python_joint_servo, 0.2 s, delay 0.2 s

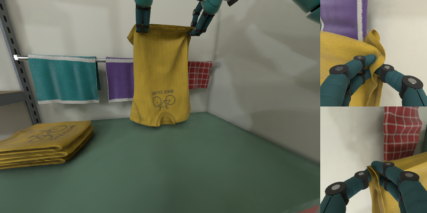R joints 78 47 -19 94 38 -87 -148, 662 -230 1267, 88 5 -46, -46 -4 -89, 0, tips 0 -5 145, 12 4 147, -12 6 147. L joints 144 27 -119 75 -98 53 89, 653 -28 1261, 88 5 -47, 47 3 88, 0, tips 0 7 146, 12 -4 148, -12 -3 147. Torso joints 483. Base. Head -10 15. Camera 201 -16 1087, 95 -17 -26, -17 -98 0
right.servo_j([1.355, 0.824, -0.323, 1.645, 0.665, -1.525, -2.585])
right.gripper.move(0.000)
right.move_thumb(0.000, -0.005, 0.145)
right.move_index(0.012, 0.004, 0.147)
right.move_middle(-0.012, 0.006, 0.147)
left.servo_j([2.512, 0.471, -2.078, 1.311, -1.710, 0.922, 1.559])
left.gripper.move(0.000)
left.move_thumb(0.000, 0.007, 0.146)
left.move_index(0.012, -0.004, 0.148)
left.move_middle(-0.012, -0.003, 0.147)
torso.move(0.483)
base.move(0.000, 0.000, 0.000)
head.move(-0.174, 0.261)

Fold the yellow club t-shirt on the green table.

right.servo_j([1.267, 0.845, -0.289, 1.784, 0.665, -1.572, -2.538])
right.move_thumb(0.000, 0.018, 0.132)
right.move_index(0.012, -0.015, 0.137)
right.move_middle(-0.012, -0.013, 0.137)
left.servo_j([2.553, 0.481, -2.106, 1.452, -1.753, 0.926, 1.695])
left.move_thumb(0.000, -0.017, 0.132)
left.move_index(0.012, 0.017, 0.137)
left.move_middle(-0.012, 0.016, 0.137)
torso.move(0.484)
head.move(-0.174, 0.260)
